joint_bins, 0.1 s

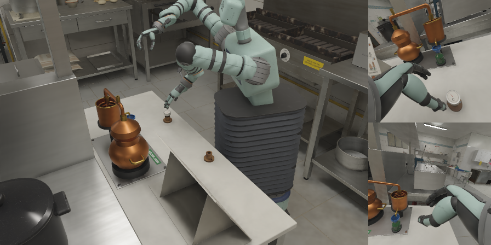R joints 136 87 -103 123 -115 43 -93, 543 -133 376, 19 61 -77, 98 -11 15, 34, tips 12 16 105, 18 62 105, 3 62 105. L joints 124 26 -108 122 -149 104 -30, 450 -1 127, 31 -28 -91, -67 -74 0, 70, tips 12 2 105, 18 -81 106, 3 -80 105. Torso joints 155. Base. Camera 596 1429 927, -12 -83 -54, -99 17 -3

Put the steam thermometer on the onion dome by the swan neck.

128 142 129 131 143 132 112 107 128 128 128 128 128 128 128 128 128 127 122 128 123 130 130 128 219 128 128 128 128 128 128 128 128 128 128 128 128 128
